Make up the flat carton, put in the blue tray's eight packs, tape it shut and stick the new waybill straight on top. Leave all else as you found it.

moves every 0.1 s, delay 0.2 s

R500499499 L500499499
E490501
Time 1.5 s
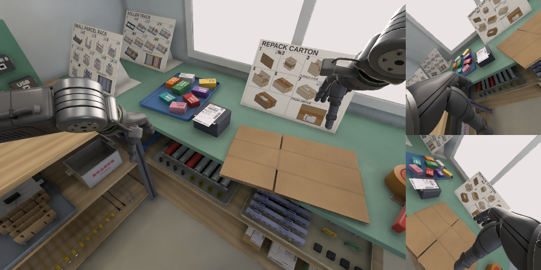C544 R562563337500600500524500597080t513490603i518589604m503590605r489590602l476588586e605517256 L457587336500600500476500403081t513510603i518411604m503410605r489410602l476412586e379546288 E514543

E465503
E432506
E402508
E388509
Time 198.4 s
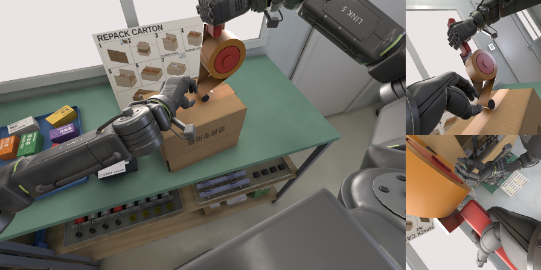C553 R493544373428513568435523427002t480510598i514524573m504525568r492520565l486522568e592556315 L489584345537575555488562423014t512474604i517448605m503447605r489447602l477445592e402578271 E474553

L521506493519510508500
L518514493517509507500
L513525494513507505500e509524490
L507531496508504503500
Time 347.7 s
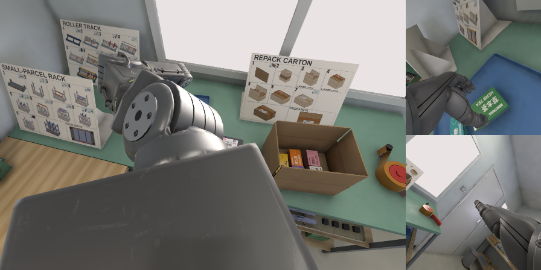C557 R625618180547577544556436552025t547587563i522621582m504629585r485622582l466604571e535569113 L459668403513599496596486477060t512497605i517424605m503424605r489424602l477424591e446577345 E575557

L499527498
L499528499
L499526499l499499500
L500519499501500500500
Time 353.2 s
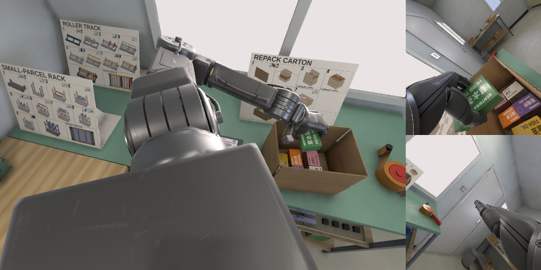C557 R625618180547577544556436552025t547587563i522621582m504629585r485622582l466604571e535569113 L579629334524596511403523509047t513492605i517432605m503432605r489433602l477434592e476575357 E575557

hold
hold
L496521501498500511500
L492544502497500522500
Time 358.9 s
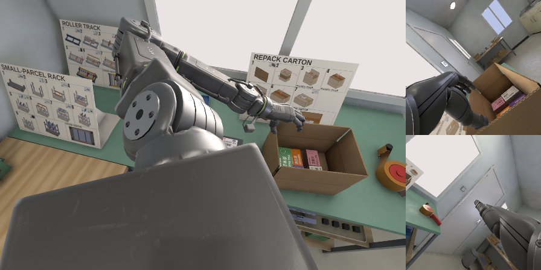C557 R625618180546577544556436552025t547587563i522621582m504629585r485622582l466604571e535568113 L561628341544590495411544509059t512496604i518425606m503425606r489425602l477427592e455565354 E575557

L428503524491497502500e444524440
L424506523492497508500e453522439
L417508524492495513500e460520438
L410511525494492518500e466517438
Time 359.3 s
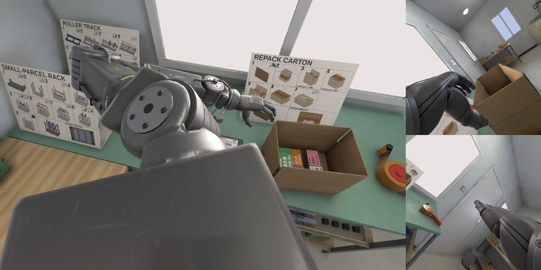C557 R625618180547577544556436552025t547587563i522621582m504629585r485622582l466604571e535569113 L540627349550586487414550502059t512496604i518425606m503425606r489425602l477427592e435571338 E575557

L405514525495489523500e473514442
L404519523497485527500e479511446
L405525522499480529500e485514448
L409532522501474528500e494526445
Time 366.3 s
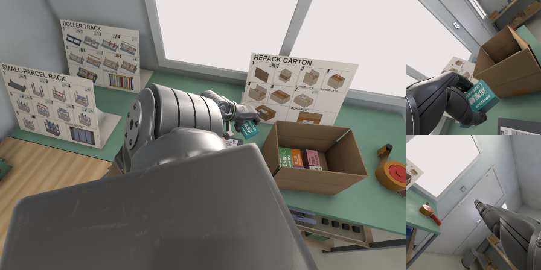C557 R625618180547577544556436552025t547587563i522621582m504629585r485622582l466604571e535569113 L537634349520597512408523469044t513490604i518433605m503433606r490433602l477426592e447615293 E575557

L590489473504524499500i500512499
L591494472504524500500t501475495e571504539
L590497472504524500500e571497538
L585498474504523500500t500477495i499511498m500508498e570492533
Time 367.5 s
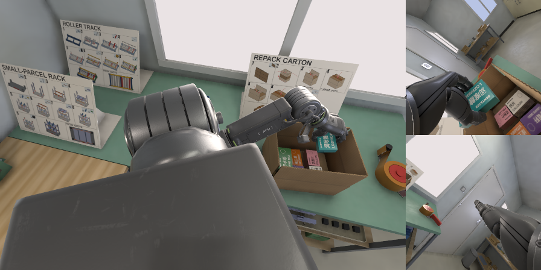C557 R625618180547577544556436552025t547587563i522621582m504629585r485622582l466604571e535569113 L591628331525596510405523519044t512490604i518433605m503433605r490433602l477426592e492619315 E575557

L499568502489502517500
L498574502489502519500
L498574502490502517500
L498571501493502513500
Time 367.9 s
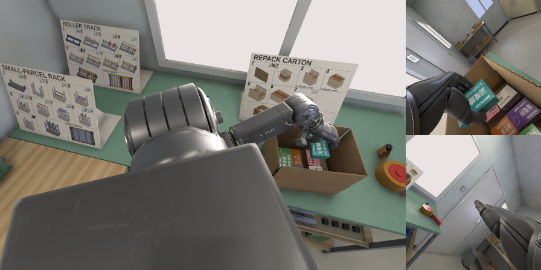C557 R625618180547577544556436552025t547587563i522621582m504629585r485622582l466604571e534569113 L591643331513599502403513519044t512490604i518433605m503433605r490433602l477426592e493619315 E575557

L498562500495501508500
L498552500
L498539500
L498529500
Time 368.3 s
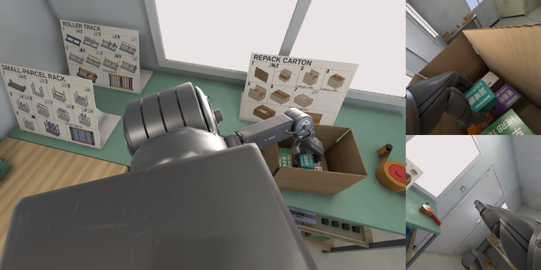C557 R625618180547577544556436552025t547587563i522621582m504629585r485622582l466604571e534569113 L590665331499600493402500520044t512490604i518433605m503433605r490433602l477426592e499619314 E575557

L498518500
hold
hold
hold
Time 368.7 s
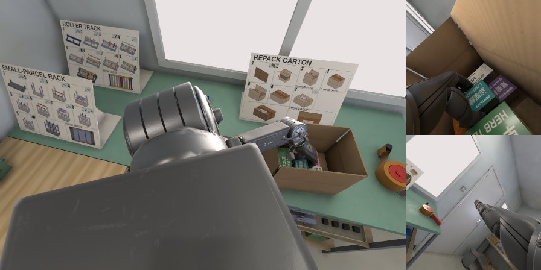C557 R625618180547577544556436552025t547587563i522621582m504629585r485622582l466604571e534569113 L590675331498600493402500520044t512490604i518433605m503433605r490433602l477426592e501619313 E575557

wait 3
L499499501
hold
hold
Lt500489499i500505500m500504500r500502500
Lt500499500i500501500m500501500r500501500
Lt500501500i500499500m500499500r500499500l500499500
Lt500501500i500498500m500498500r500498500l500498499
Lt500501500i500498500m500497500r500497500l500497499
Lt500502500i500497500m500497500r500497500l500497499
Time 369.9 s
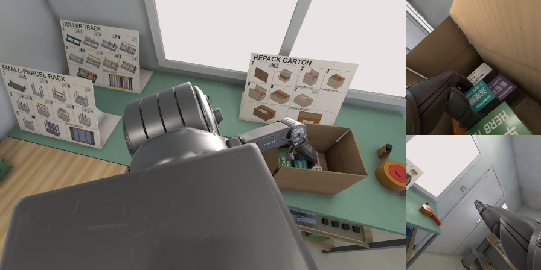C557 R625618180547577544556436552025t547587563i522621582m504629585r485622582l466604571e534569113 L590675331498600493402500520048t513492605i518431605m503432606r490433602l477425592e501619313 E575557

Lt500505500i500495500m500495500r500494500l500496498
Li500497500l500498499
Lt500502500i500498500r500497500l500499500
Ll499500500
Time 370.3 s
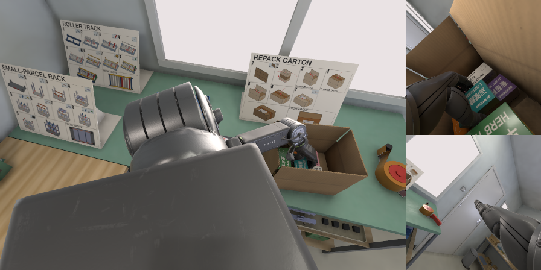C557 R625618180546577544556436552025t547587563i522621582m504629585r485622582l466604571e534569113 L590675331498600493402500520056t512496605i518427605m503427606r489427602l477423591e501619313 E575557

Lt500499500m501499499l500501500
Ll500502501
L499498500
L499496500
L499490500
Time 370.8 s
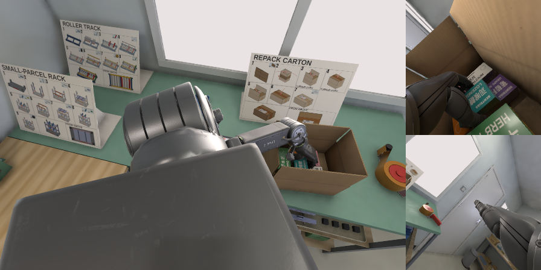C557 R625618180547577544556436552025t547587563i522621582m504629585r485622582l466604571e534569113 L590675331498600493402500520057t512496605i518427605m504427605r489426602l477423591e501619313 E575557

L498482500
L498468500501500499500
L499451500502499497500
L499434500504499492500
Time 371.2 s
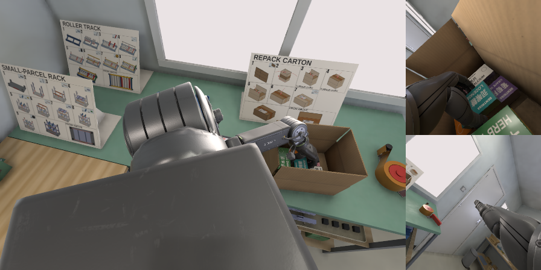C557 R625618180546577544556436552025t547587563i522621582m504629585r485622582l466604571e534569113 L590672331498600493402500520057t512496605i518426605m504426605r489426602l477424591e500619313 E575557

L499419499507498487500
L494415501510496483500
L485418504511494482500
L469433512509490484500
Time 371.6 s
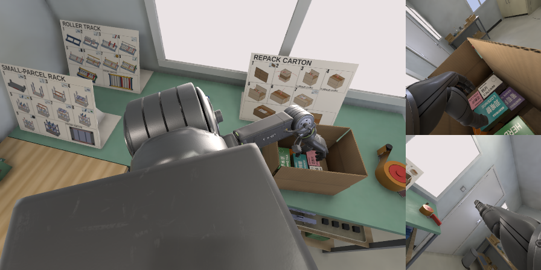C557 R625618180546577544556436552025t547587563i522621582m504629585r485622582l466604571e534569113 L590654331505600497402505519057t512496605i518426605m504426605r489426602l477424591e496619315 E575557

L451453521506487489500
L434473530502484493500
L421487537500482497500e435498488
L414498540498480499500e432494483
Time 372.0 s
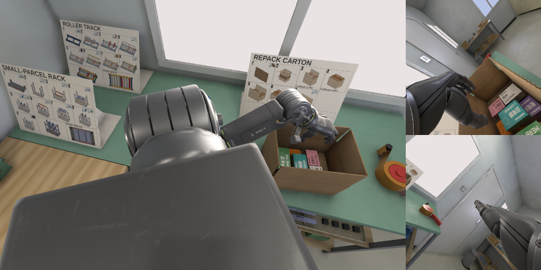C557 R625618180546577545556436552025t547587563i522621582m504629585r485622582l466604571e534569113 L583632334522597509403521512057t512496605i518426605m504426605r489426602l477424591e486620314 E575557

L412506540497479501500e434491478
L413516539496478503500e441490471
L414527538495476504500e450490466
L416536537494475505500e458491464
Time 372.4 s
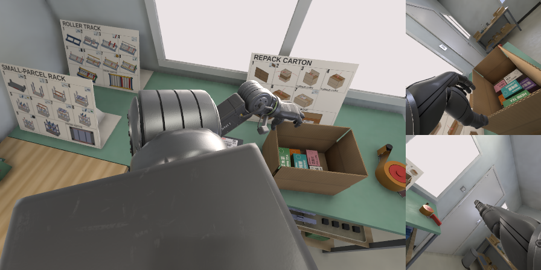C557 R625618180547577545556436552025t547587563i522621582m504629585r485622582l466604571e535569113 L556629348523597512404524489057t512496605i518426605m504426605r489426602l477424591e461618307 E575557

L416542536494474506500e466491465
L417544535493474507500e473491469
L416546535493474507500e479492474
L416547535493474507500e484493481
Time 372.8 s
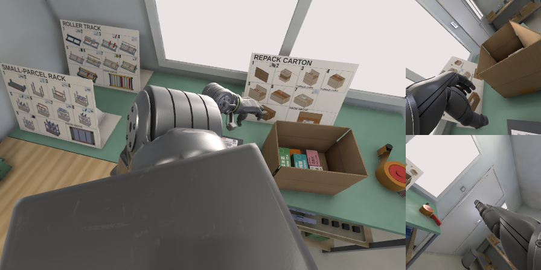C557 R625618180547577545556436552025t547587563i522621582m504629585r485622582l466604571e535569113 L533638358516598511408519466057t512496605i518426605m504426605r489426602l477424591e451616299 E575557

L416547535493474506500e488495487
L417547535493473506500e492496493
L417547534493473506500
L430539528494478506500
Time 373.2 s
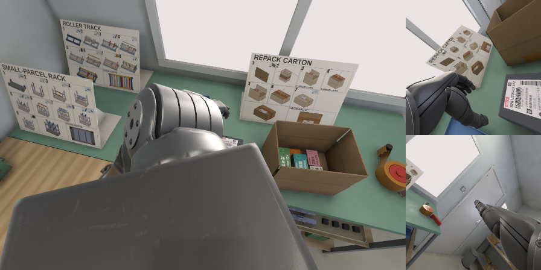C557 R625618180547577544556436552025t547587563i522621582m504629585r485622582l466604571e535569113 L508652369507600506420510441057t512496605i518426605m504426605r489426602l477424591e445614292 E575557

L453526518496485504500
hold
hold
hold
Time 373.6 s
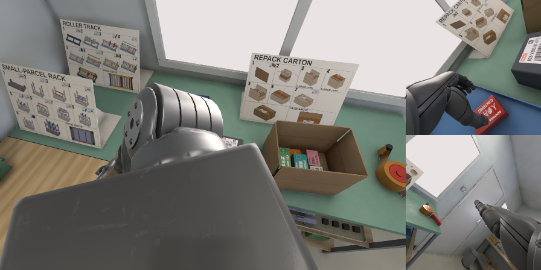C557 R625618180547577544556436552025t547587563i522621582m504629585r485622582l466604571e535569113 L485665378501600500437501423057t512496605i518426605m504426605r489426602l477424591e444613293 E575557

hold
L497508501t500503500i500497500m499497501r500496500l500497499
L495516502i500496500m499496501
L494523502500499500500t500503500l500497499
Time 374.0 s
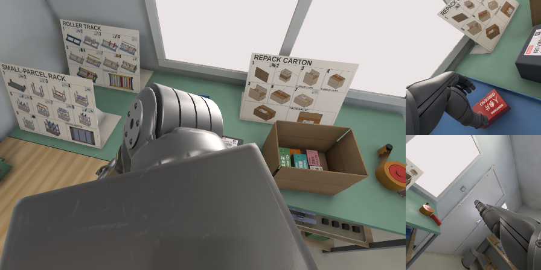C557 R625618180547577544556436552025t547587563i522621582m504629585r485622582l466604571e535569113 L483666379500600500439500421057t512496605i518426605m504426605r489426602l477424591e444613293 E575557

L494526502m500499500
L495527501
L497528501
L498529501
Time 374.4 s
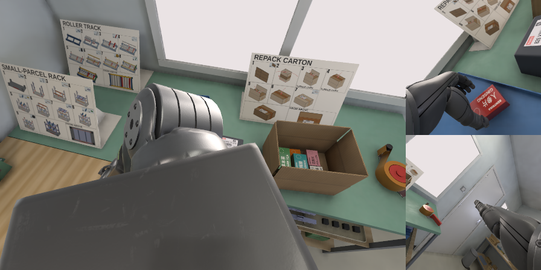C557 R625618180547577544556436552025t547587563i522621582m504629585r485622582l466604571e535569113 L482672380500600500439500421063t512498605i518423605m503422606r489422602l477421590e445614293 E575557

L499527500
L500520500e504501505
hold
L499504500
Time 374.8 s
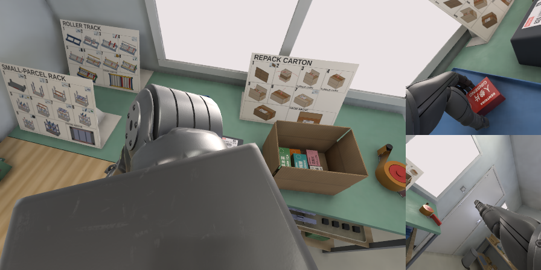C557 R625618180547577544556436552025t547587563i522621582m504629585r485622582l466604571e535569113 L481681380500600500439500420064t512499605i518423605m503423606r489422602l477421590e448615295 E575557

hold
hold
hold
Lt500495500i500506500m500505500r500505500l500505501
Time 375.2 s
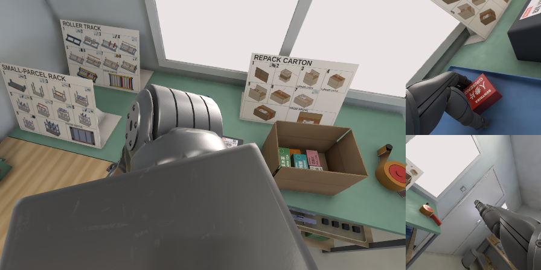C557 R625618180547577544556436552025t547587563i522621582m504629585r485622582l466604571e535569113 L481684380500600500440500420064t512499605i518423605m503423606r489422602l477421590e448615295 E575557

Lt500489500i500511500m500511500r500511500l500511501
Lt500489500i500512500m500512500r500511500l500508501
Lt500496500i500502500m500501500r500506500l500504500
Lt501483498i500508499m500503499r500504500l500503500
Lt503467492i499515498m500506498r500504499
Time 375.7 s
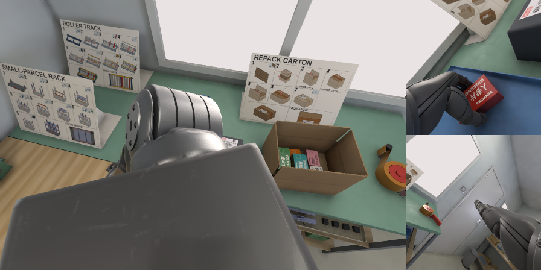C557 R625618180547577544556436552025t547587563i522621582m504629585r485622582l466604571e535569113 L481684380500600500440500420048t512491605i518431605m503431606r489431602l477430592e448615295 E575557

Lt503459487i499521496m500511498r500506499
Lt503462487m500510497l500503500
Lt502462486i500525494m501514497r501506499l500503500
Lt501466489i500523495m501512497
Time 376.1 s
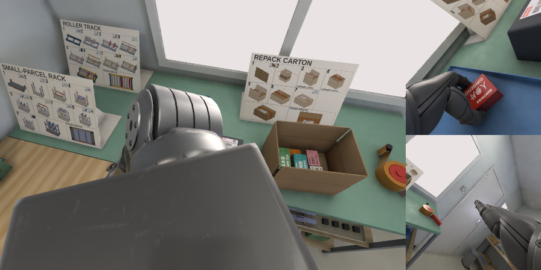C557 R625618180547577544556436552025t547587563i522621582m504629585r485622582l466604571e535569113 L481684380500600500440500420044t514488604i517431605m503431605r489432602l477432591e448615295 E575557

Lt499472492i500518497m501510498r501505499l500503500
Lt498477495i500515498m500508499r500504500
Lt497483497i500511499m500506499r500502500
L500499500t496487498i501509499m500504499l501502500
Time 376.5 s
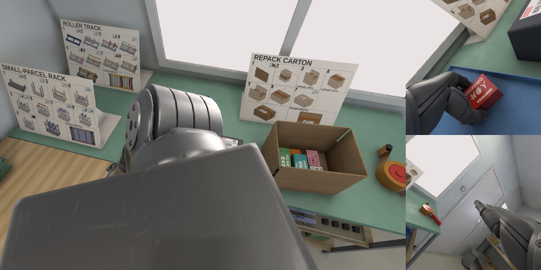C557 R625618180547577544556436552025t547587563i522621582m504629585r485622582l466604571e535569113 L481684380500600500440500420043t514488605i517432605m503432605r489433602l477434591e448615295 E575557

L500493500t496489499i501507500m501503500
L500484500t496489499r501501500l501501500
L504472499500501500500t498482497i500509499m501504499r501502500
L511461495501504499500t500473494i500512498m500506499
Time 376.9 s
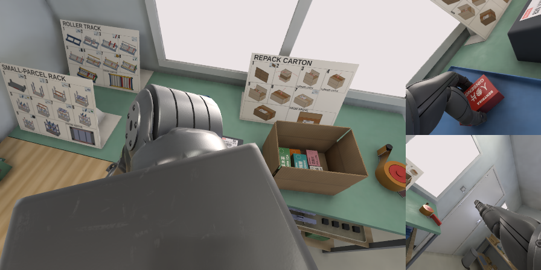C557 R625618180547577544556436552025t547587563i522621582m504629585r485622582l466604571e535569113 L481683380500600500439500420046t512491605i518433605m503433605r489433602l477434591e448615295 E575557

L525454489502508498500t502467491i499515497m500507498r500503500
L541451482504513497500m500508499r500504499
L557450476505518496500t501470492e496498492
L568451471506521495500t501473494m500507499e499500497
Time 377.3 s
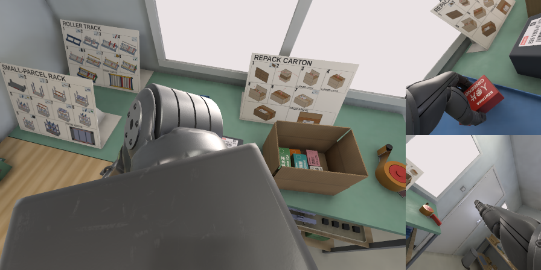C557 R625618180547577544556436552025t547587563i522621582m504629585r485622582l466604571e535569113 L486671378501600502436502423044t512489604i518433605m503433605r490433602l478433591e446614293 E575557

L573452469506523495500t500476495i500513498r500503500l500502501e502502502
L575452468506524494500t500480497i500511499m500505499e507504508
L576452468506524494500t500483498i500509499r500502500e511505514
L577452467506525494500t499485498i500508499m500504499l500499500e515506520
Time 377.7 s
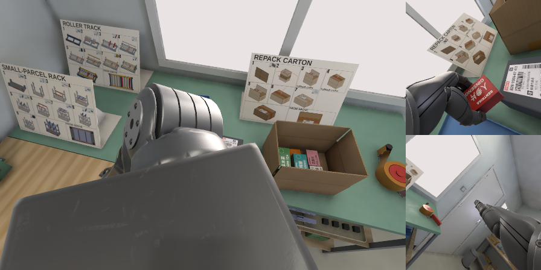C557 R625618180547577544556436552025t547587563i522621582m504629585r485622582l466604571e535569113 L506655369506600507421509439044t512490604i517433605m503433606r489433602l477433592e445614291 E575557

L577453467507525494500t499486498i500507499m500503499e520507526
L577453467507525494500t500482497i500509499m500504499e526508532
L577457467506524495500t501475495i500512498m500506499r500503500e534509535
L579463467505523495500t502471494i500515498m500508499l500501500e542509536
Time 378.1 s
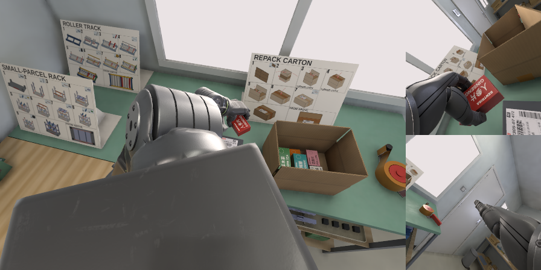C557 R625618180547577544556436552025t547587563i522621582m504629585r485622582l466604571e535569113 L530641359514598512409517463045t512490604i518433605m503432605r489433602l477432592e449616296 E575557

L581473466504521496500t502470493i500516497e551509534
L584483466503520497500t502471493r501504499e559508530
L586491465502519498500t502472493i500515497e566507525
L588495464502518499500t501474494i500514497m501507498e571504520
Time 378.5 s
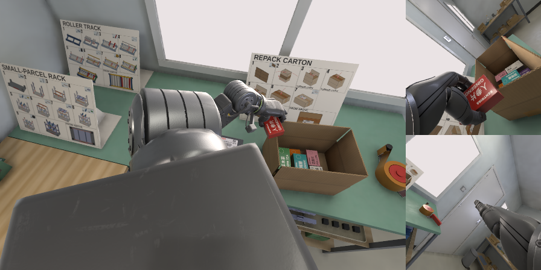C557 R625618180547577544556436552025t547587563i522621582m504629585r485622582l466604571e535569113 L556630348521597513403523487044t512489604i518433605m503433606r489432602l477432592e461619306 E575557

L588497463502517499500t501476495i499513498r500503500e574500515
L588498463502517499500t500478496i499512499m500506499
L574498469502515499500t500480497i499511499m500505499r500502500
L548498480
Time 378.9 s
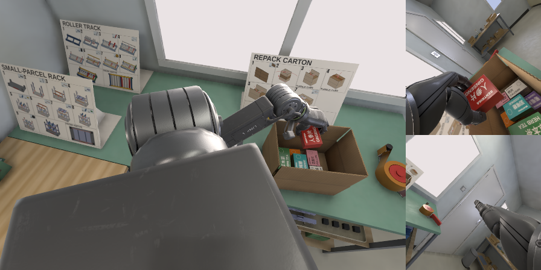C557 R625618180547577544556436552025t547587563i522621582m504629585r485622582l466604571e535569113 L583629337524597511403523506044t512489604i518433605m504433605r490433602l477433592e483621313 E575557

Lt500481497
L506498497i500511498
Lt501478496i500512498
Lt501476495i500513498m500506499r500503500
